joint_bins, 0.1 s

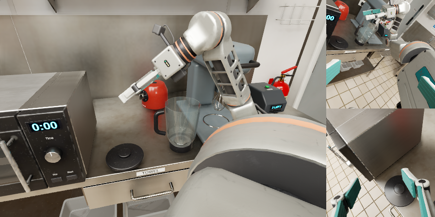R joints 14 65 42 133 -129 123 -20, 428 -440 1209, 71 29 -64, 29 -95 -11, 84. L joints 54 33 -17 124 -88 93 -22, 366 74 1261, -21 -94 -27, -91 8 41, 144. Torso joints 297. Camera 94 -77 1412, 47 -75 -47, -85 -53 0

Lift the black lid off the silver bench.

119 128 121 129 121 124 128 149 128 128 128 128 128 128 128 255 128
